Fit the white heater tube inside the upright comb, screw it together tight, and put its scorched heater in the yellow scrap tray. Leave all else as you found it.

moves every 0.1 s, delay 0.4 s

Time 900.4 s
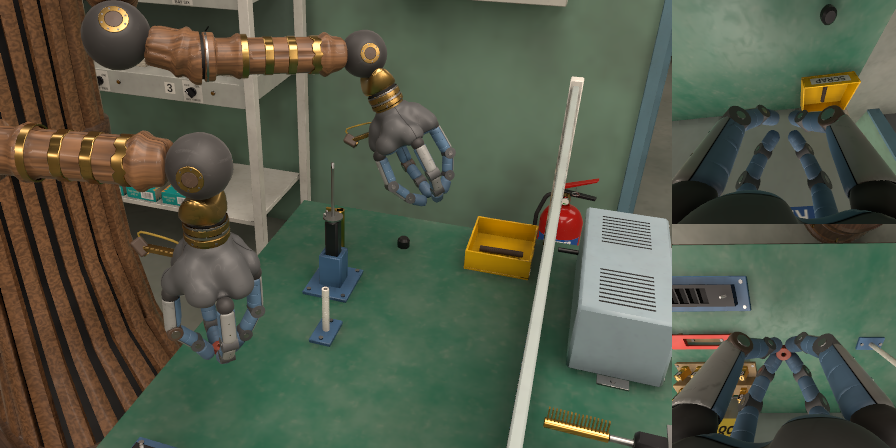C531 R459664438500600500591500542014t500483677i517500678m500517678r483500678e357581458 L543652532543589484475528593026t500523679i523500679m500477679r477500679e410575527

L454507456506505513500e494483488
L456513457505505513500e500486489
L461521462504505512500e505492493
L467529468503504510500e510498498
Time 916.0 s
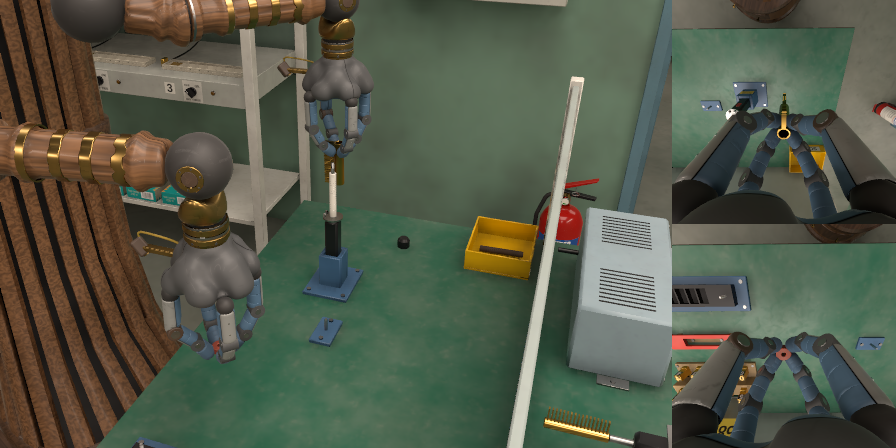C531 R459664438500600500591500542014t500483677i517500678m500517678r483500678e357581458 L502636557501600499458501591012t500516678i516500679m500484678r484499679e406561515

Rt499518489 L496480461e490482492
Rt499518489 L497496473e494492496
Rt499518489 L498507486
Rt499518489 L499513495
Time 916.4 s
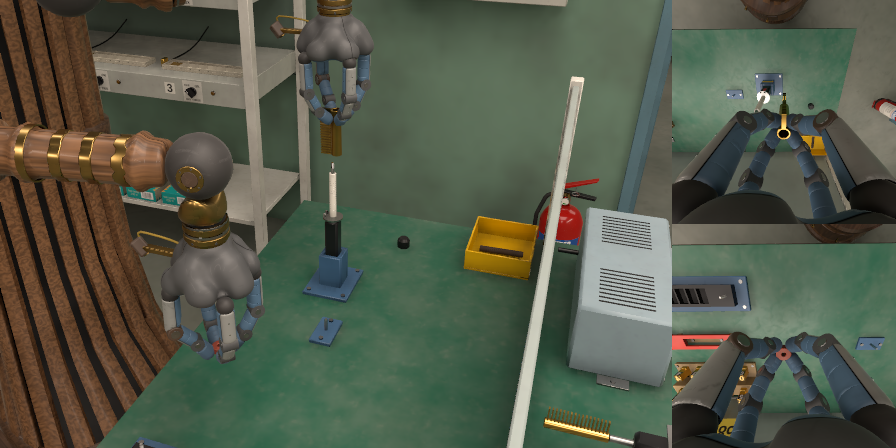C531 R459664438500600500591500542014t500483677i517500678m500517678r483500678e357581458 L500615542500600500458500591012t500516678i516500679m500484678r484499679e402549508

Rt499518489 L500514501
Rt499518489 L500511502
Rt499518489 L500506502
Rt499518489 L500503501
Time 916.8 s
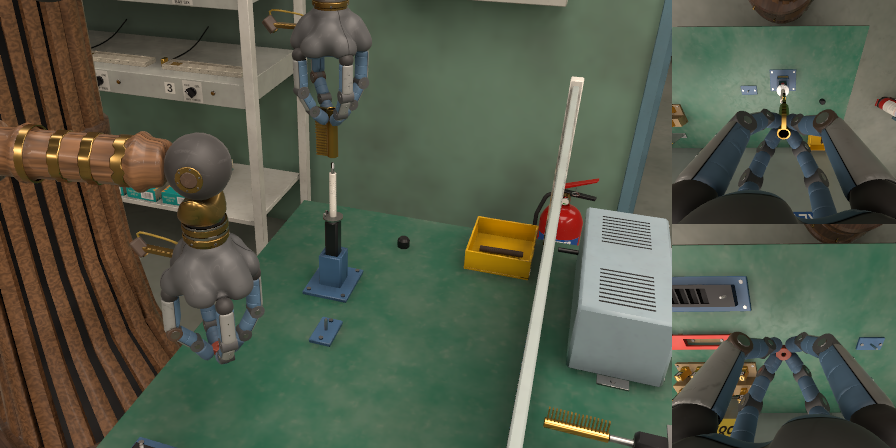C531 R459664438500600500591500542014t500483677i517500678m500517678r483500678e357581458 L499611529500600500458500591012t500516678i516500679m500484678r484499679e397544506

Rt499518489 L499501501
Rt499518489
Rt499518489
Rt499518489 Lr528501482
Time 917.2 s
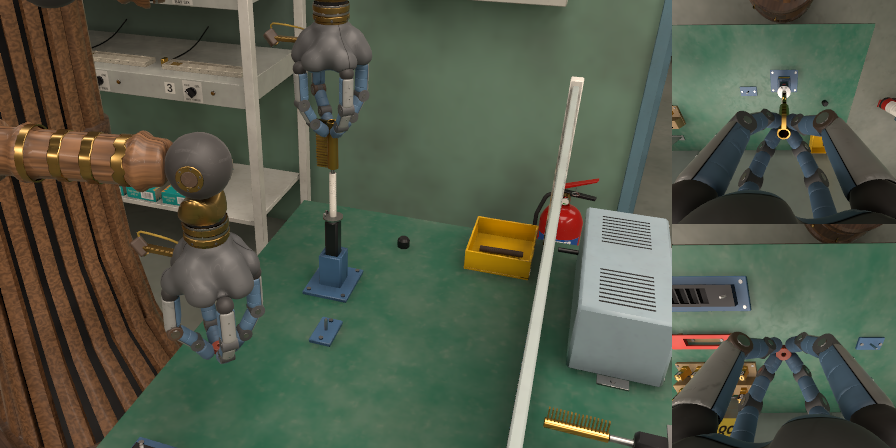C531 R459664438500600500591500542014t500483677i517500678m500517678r483500678e357581458 L499617528500600500458500591012t500516678i516500679m500484678r484499679e397547507

Rt499518489
Rt499518489m498477486 L500500502500499501500
Rt499518489 L500502502500498501500
Rt499518489 L500503502500498501500
Rt498518489 L500503502
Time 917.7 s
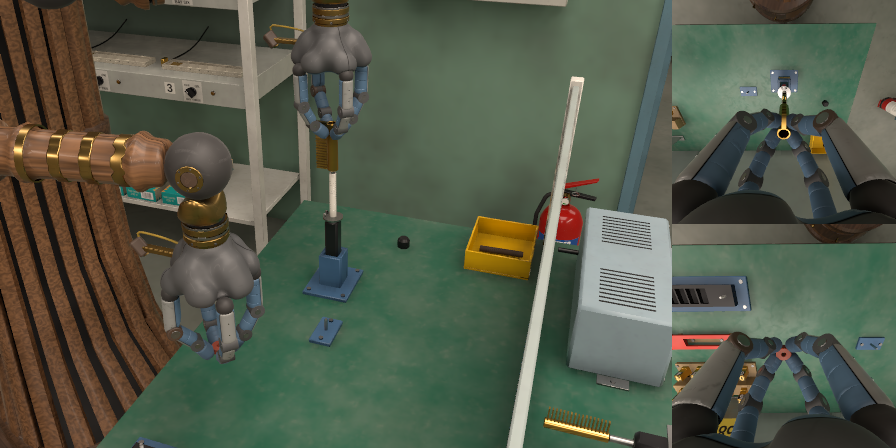C531 R459664438500600500591500542014t500483677i517500678m500517678r483500678e357581458 L499617528500600500458500591012t500516678i516500679m500484678r484500679e397547507

Rt498518489 L500503502
Rt498518489 L500503502
Rt498518489 L500503501
Rt498518489 L499503501
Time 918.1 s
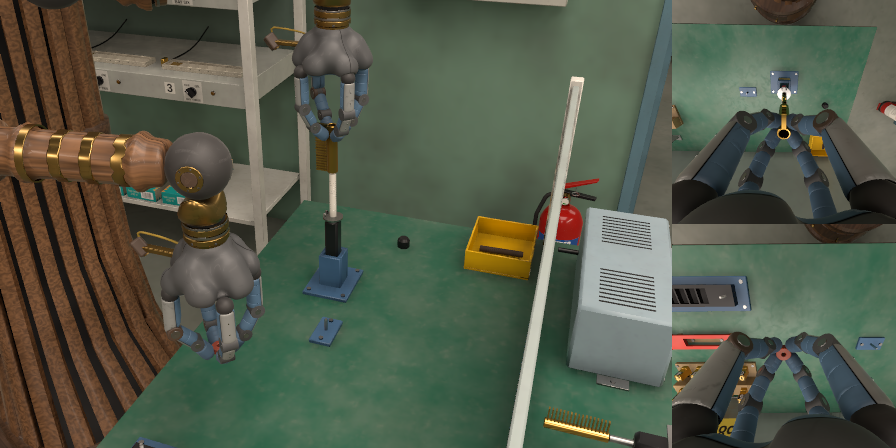C531 R459664438500600500591500542014t500483677i517500678m500517678r483500678e357581458 L499619529499600500456499590012t500516678i516500679m500484678r484500679e398547507

Rt498518489 L499502501
Rt498518489
Rt498518489
Rt498518489
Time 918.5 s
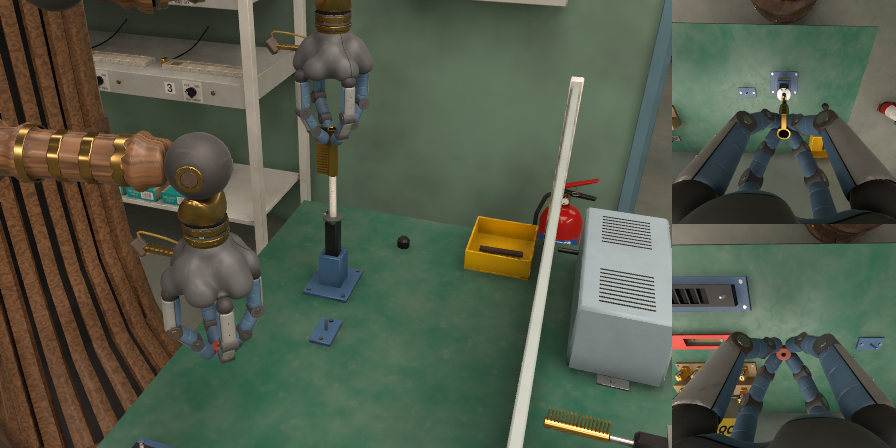C531 R459664438500600500591500542014t500483677i517500678m500517678r483500678e357581458 L499620529499600500456499590012t500516678i516500679m500484678r484500679e398548507

Rt498518489
Rt498518489 L500503502
Rt498518489i474501483 L500511502e503502501
Rt498518489 L500519501
Rt498518489 L500526501499499500500
Rt498518489 L499529502
Rt498518489 L499528502
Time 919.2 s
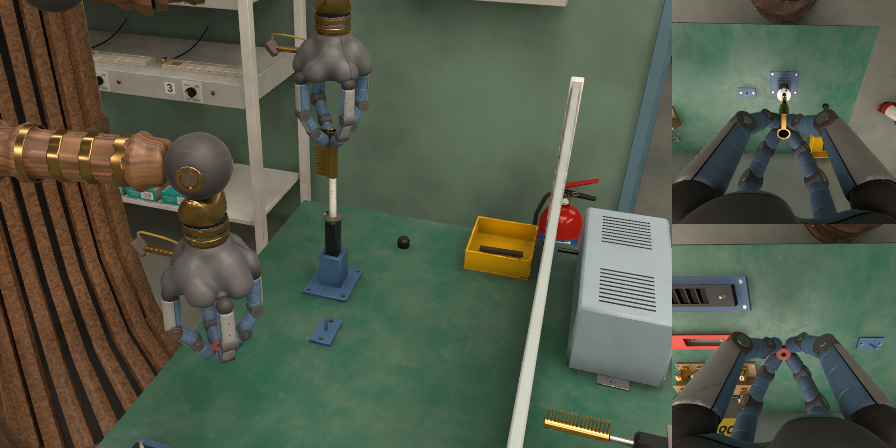C531 R459664438500600500591500542014t500483677i517500678m500517678r483500678e357581458 L499622529499600500456499590012t500516678i516500679m500484678r484500679e398549508

Rt498518489 L499523501e503508505
Rt498518489 L500515501e503504502
Rt498518489m499477486 L500509501e503503501
Rt498518489 L499507502e503503502
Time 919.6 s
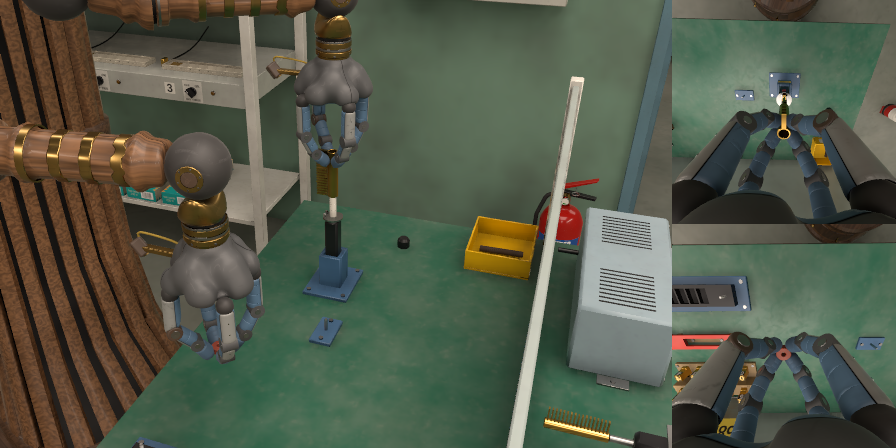C531 R459664438500600500591500542014t500483677i517500678m500517678r483500678e357581458 L499633529498600499455500589012t500516678i516500679m500484678r484500679e398553510

Rt498518489 L499504502m499527481r527502482
Rt498518489
Rt498518489 L500500501
Rt498518489
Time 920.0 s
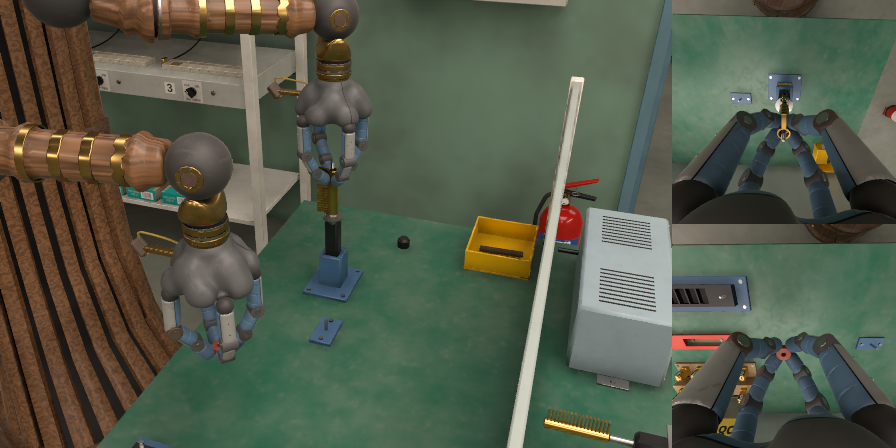C531 R459664438500600500591500542014t500483677i517500678m500517678r483500678e357581458 L499640529499600499455500589012t500516678i516500679m500484678r484500679e398555512

Rt498518489
Rt498518489
Rt498518489 Le500512507
Rt498518489 Le497523515
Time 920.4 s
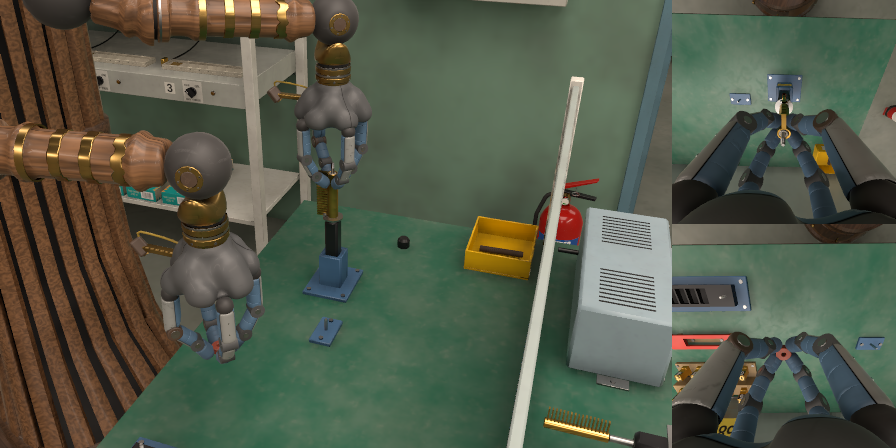C531 R459664438500600500591500542014t500483677i517500678m500517678r483500678e357581458 L499642529499600499455500589012t500516678i516500679m500484678r484500679e398556512

Rt498518489 Le497526518
Rt498518489 Le499525519
Rt498518489 Le500524519
Rt498518489 Le501523519
Rt498518489 Le502522520
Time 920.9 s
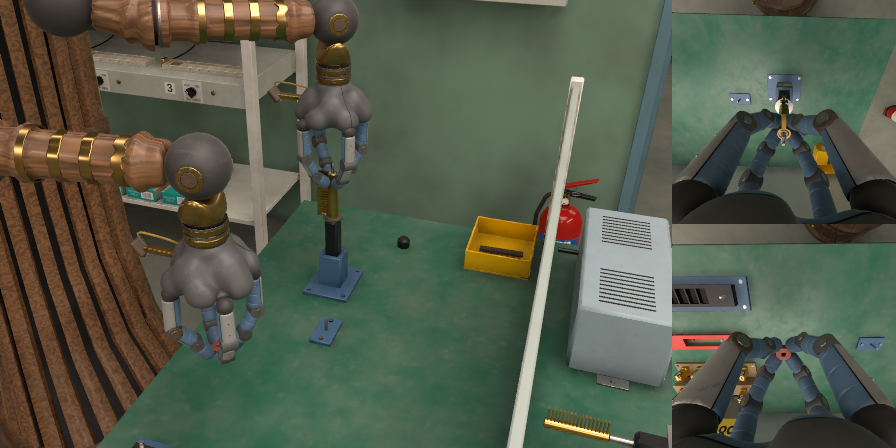C531 R459664438500600500591500542014t500483677i517500678m500517678r483500678e357581458 L499642529499600500455500589012t500516678i516500679m500484678r484500679e397561515

Rt498518489 Le503522520
Rt498518489 Le504521520
Rt498518489 Le504520520
Rt498518489 Le505518521
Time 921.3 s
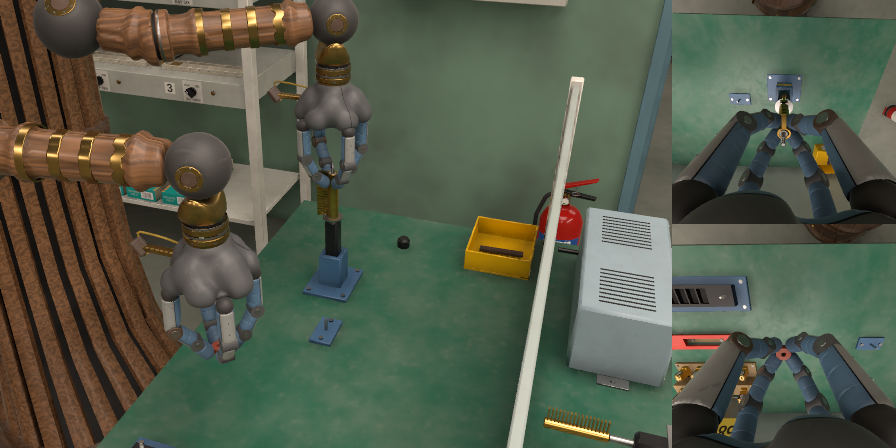C531 R459664438500600500591500542014t500483677i517500678m500517678r483500678e357581458 L499642529499600500455500589012t500516678i516500679m500484678r484500679e396571524

Rt498518489 Lt500482488i472500481r527500482e506518521
Rt498518489 Lt500490495i485500492m500514492r514500492e506513516
Rt498518489 L499500501499499500500t500499500i499500500m500501500r501500500
R500494502t498518489 L499499501t500501500i501500500m500499500r499500500
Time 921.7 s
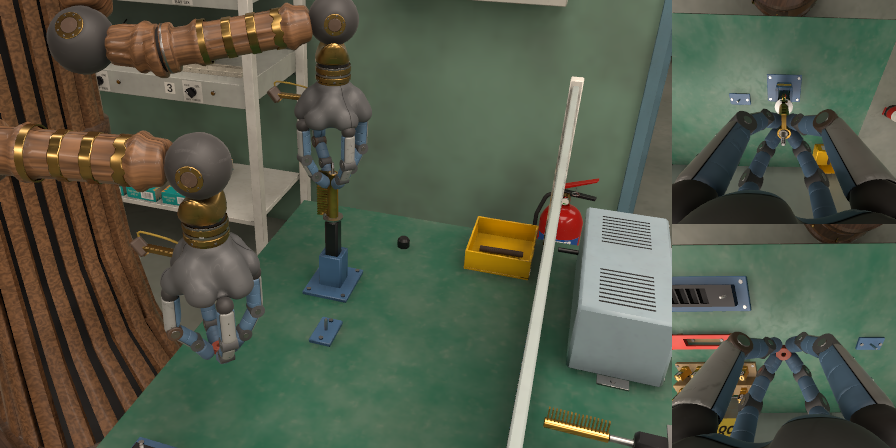C531 R459664438500600500591500542014t500483677i517500678m500517678r483500678e357581458 L499642529499600500455500589012t500516678i516500679m500484678r484500679e396580533

R501486504t498518489 L499499501500501500500t500501500i501500500m500499500r499500500
R505476512t498518489 L500499501t500502499i502500499m500499499r499500499
R510467524t498518489 L500498501t500502499i502500499m500498499r498500499
R515464536t498518489 L500493502t500509499i510500499m500491499r491500499
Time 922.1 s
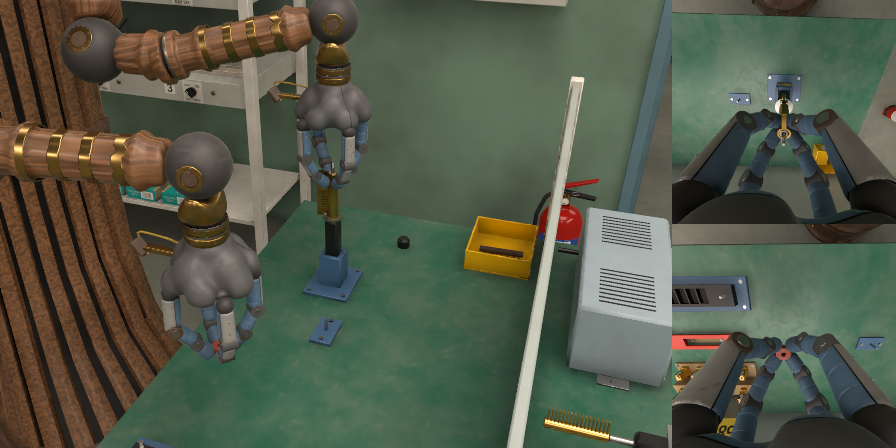C531 R459664438500600500591500542014t500483677i517500678m500517678r483500678e357581458 L499642529499600499455500589014t500517679i517500679m500483678r483500679e397586540

R518466544t498518489 L500484502t500511500i511500500m500489500r488500500e505500499
R520470549t498518489 L500473501t500508501m500491501r491500501e508500498
R521473551500499501500t498518489 L499463501r495500501e510495493
R522476551t498518489 L504465505e514492489
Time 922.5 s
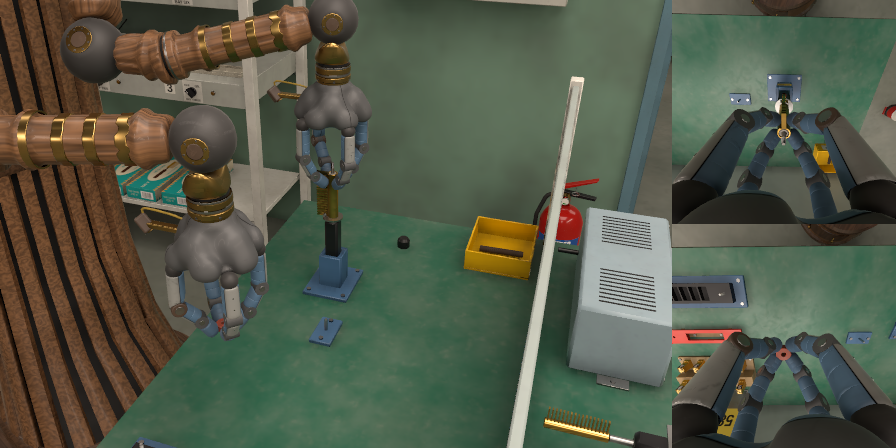C531 R462654443500600500591500542014t500483677i517500678m500517678r483500678e358581458 L499641529499600500456500590019t500519678i519500679m500481678r481500679e397586540

R523477551501499500500t498518489 L513477513
R522480552t498518489m498477486 L523494523
R523482553t498518489e531487514 L533510532
R523483554t498518489 L538524536
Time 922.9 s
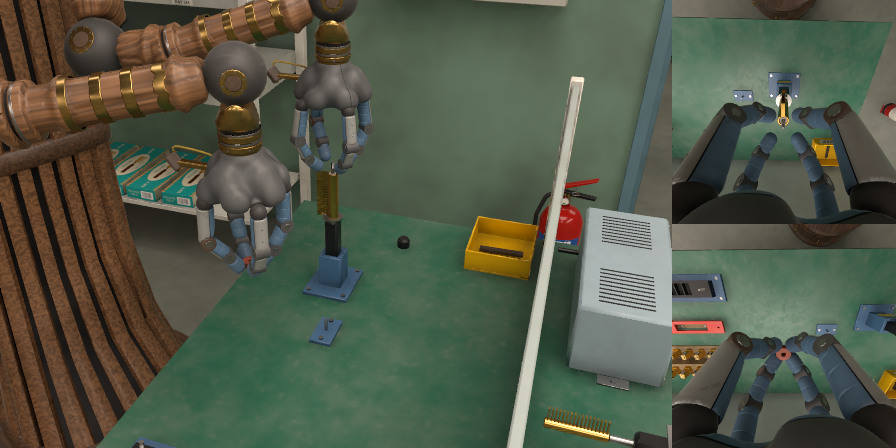C531 R470641464500600499591501542014t500483677i517500678m500517678r483500678e366579461 L499631529499600500455500590039t500529679i529500679m500471678r471500679e399586539

R523484554t498518489 L538532536e532504510
R523486554500499499500t498518489 L534538533e528505512
R522488554t498518489 L530542530e525506514
R521490553t498518489 L527546527500500498500e522506516
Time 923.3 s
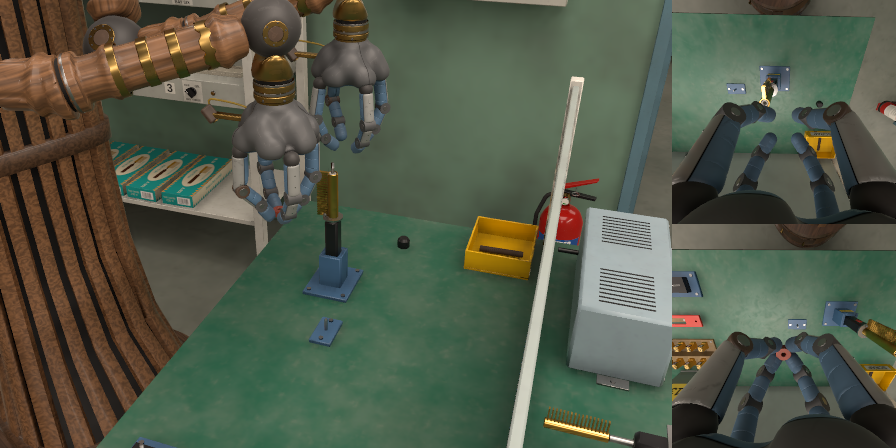C531 R480632486499600500590501543014t500483677i517500678m500517678r483500678e379575467 L509627537499600500456500590039t500529679i530500679m500471679r470500679e410585538

R521495551t498518489 L524550523e520507518
R517501542t498518489 L520553519e517512526
R511507528t498518489 L516556516e515513528
R505509514t498518489 L511556512e513509521
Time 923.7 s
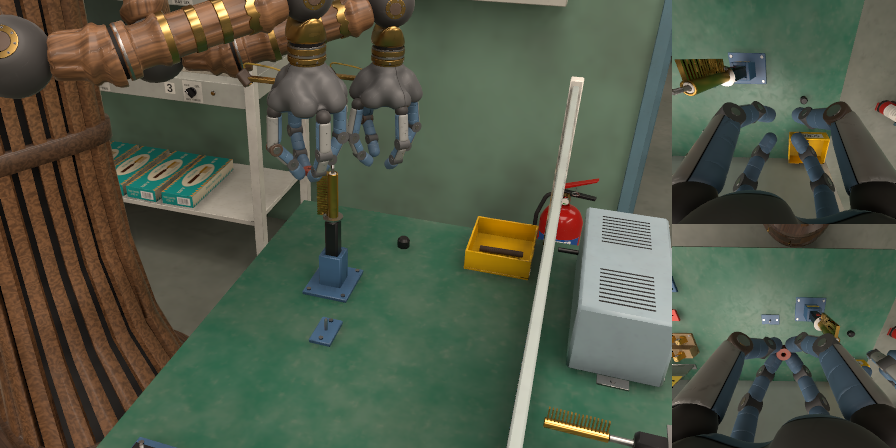C531 R491626510500600499590501544014t500483677i517500678m500517678r483500678e393569477 L525643552498600500456499590039t500529679i530500679m500471679r470500679e423587544

R500508504t498518489 L506554506e511504514
R497505499501499500500t498518489 L502545502e509502510
R497503499t498518489 L500531500500500498500e506501507
Rt498518489 L499517500e504501503
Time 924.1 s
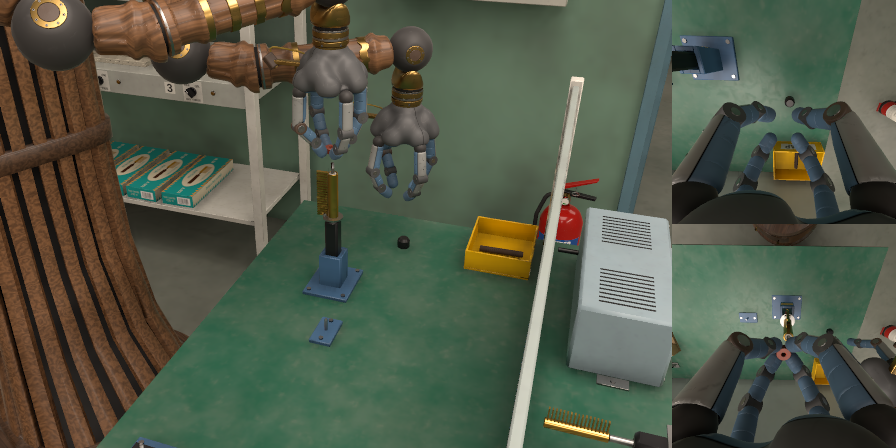C531 R499627528499600499590501544014t500483677i517500678m500517678r483500678e403564488 L535666561498600500456499590039t500529679i530500679m500471679r470500679e431591554

R499499501500500499500t498518489 Le502500501
R499499500t498518489 L498500500
Rt498518489
Rt498518489
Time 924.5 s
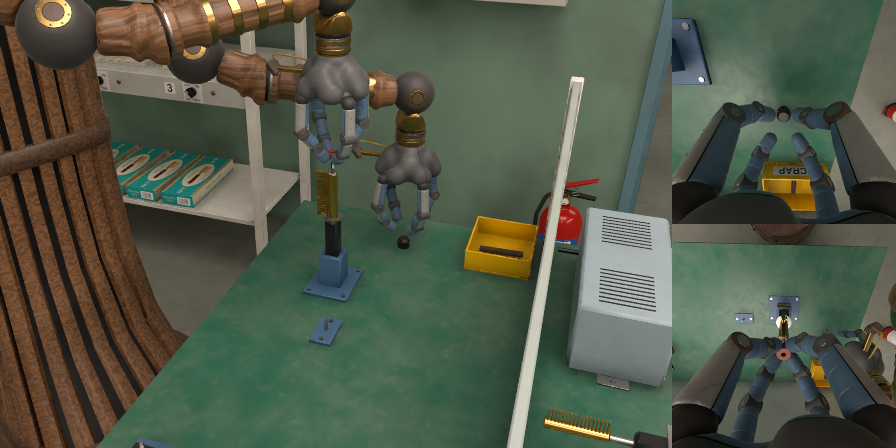C531 R500629529499600500590501544014t500483677i517500678m500517678r483500678e403564490 L537685563498600500455499590039t500529679i530500679m500471679r470500679e435593558

Rt498518489
Rt498518489
R497499499t498518489 L498499499
Rt498518489m499477486
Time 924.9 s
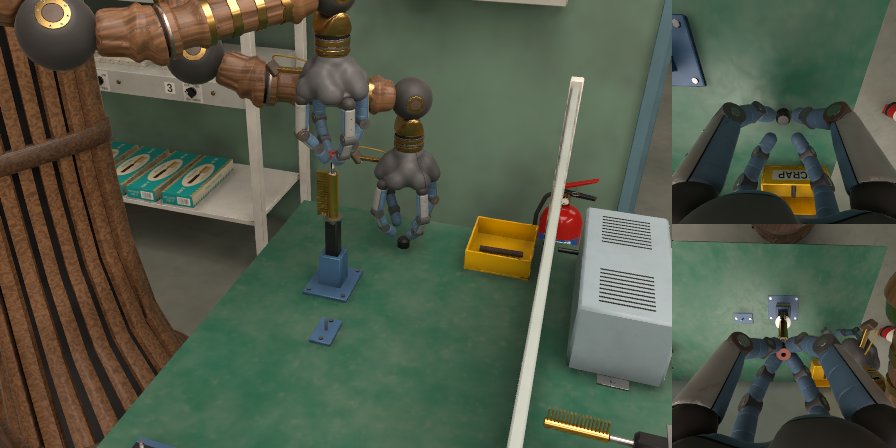C531 R500630529500600500590500544014t500483677i517500678m500517678r483500678e403565490 L537688563500600500456500590039t500529679i530500679m500471679r470500679e435593559

R497499499t498518489 L498498499
Rt498518489
Rt498518489
Rt498518489 L498499500
R499500500t498518489 L498501500
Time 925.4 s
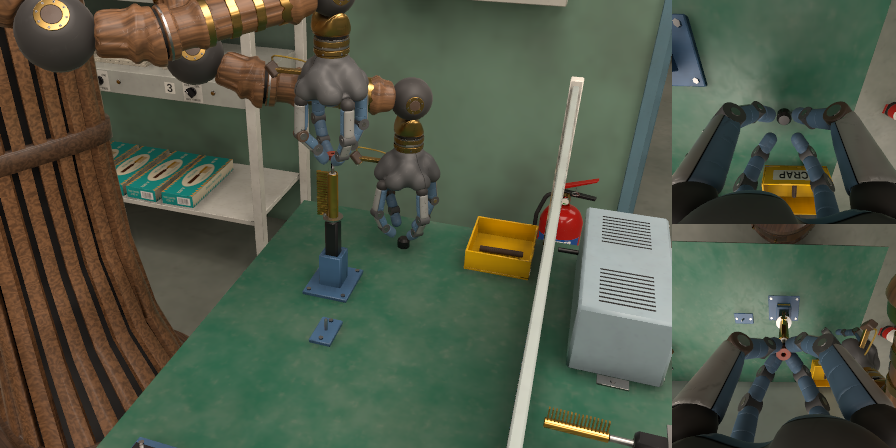C531 R499630529500600500590500544014t500483677i517500678m500517678r483500678e402565489 L537688563500600500456500590039t500529679i530500679m500471679r470500679e435593559

R499502500t498518489 L498503500
R498504500t498518489 L499504500
R498505500t498518489 L499505500
R498504500t498518489 L499505500
R498504500t498518489 L499504501
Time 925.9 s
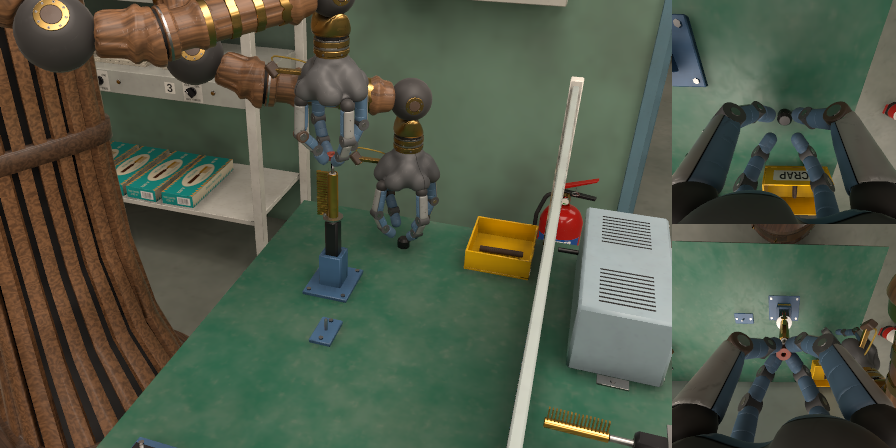C531 R499630528500600500590500544014t500483677i517500678m500517678r483500678e402565489 L537688563500600500456500590039t500529679i530500679m500471679r470500679e435593559

R498504500t498518489 L499504501
R498505500t498518489 L498504500
R498505500t498518489 L498504500
R498504500t498518489 L498504500
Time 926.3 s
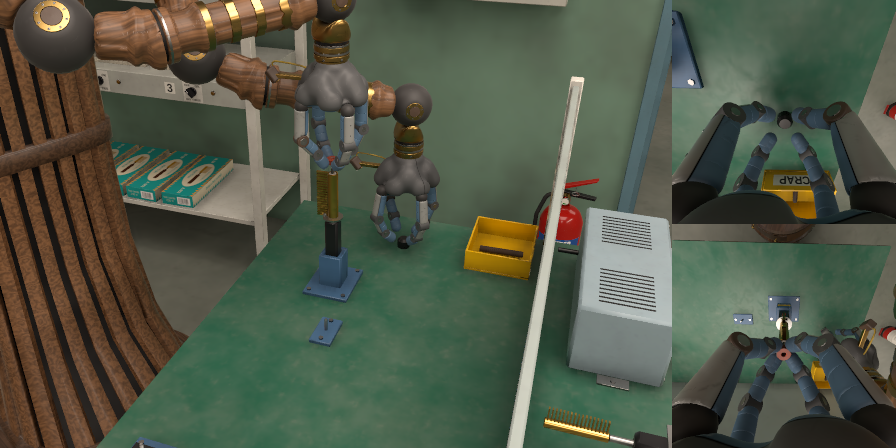C531 R499632529500600500590500544014t500483677i517500678m500517678r483500678e402566490 L537691563499600500456500590039t500529679i530500679m500471679r470500679e435593559

R499504500t498518489 L498505500
R499504500t498518489r528496481 L499505500
R498503500t498518489 L499504500
Rt498518489 L498504500
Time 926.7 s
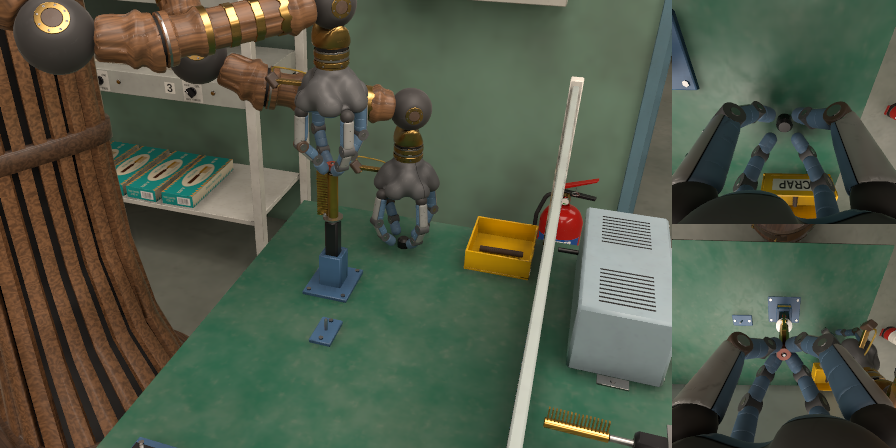C531 R499635529500600500590500544014t500483677i517500678m500517678r483500678e402566490 L537693563499600500456500590039t500529679i530500679m500471679r470500679e436594560

Rt498518489
Rt498518489
Rt498518489 Lt500501500
Rt498518489
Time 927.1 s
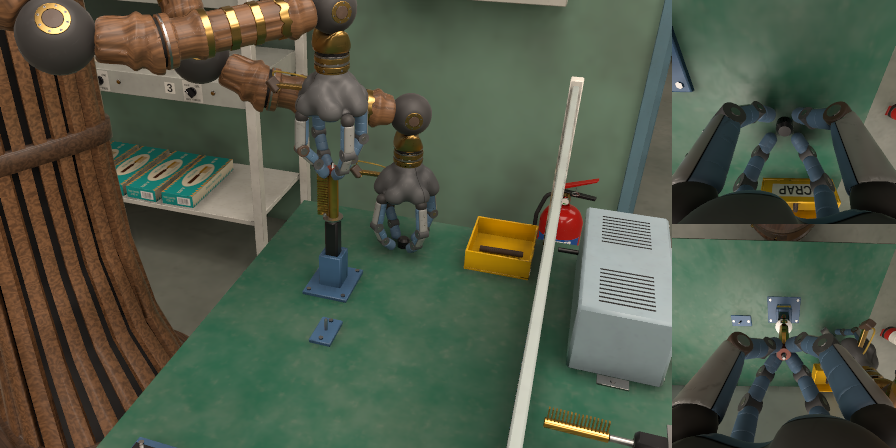C531 R499637529500600500590500544014t500483677i517500678m500517678r483500678e401567491 L537696563499600500456500590039t500529679i530500679m500471679r470500679e437594561

Rt498515491i477501486m499480488r525497484 Lt500498500i498500500m500501500r502500500
Rt499507497i490501495m499491496r511499495 Lt500495500i495500500m500504500r505500500
R498498500500499500500t500499500i501500500m500501500r499500500
Lt500495500i494500500m500505500r506500500
R499497500500501500500t500499499i501500499m500501499r499500499 L498500500t500495500i494500500m500505500r506500500
R499497500t500498499i502500499m500502499r499500499 Lt500495500i494500500m500505500r506500500
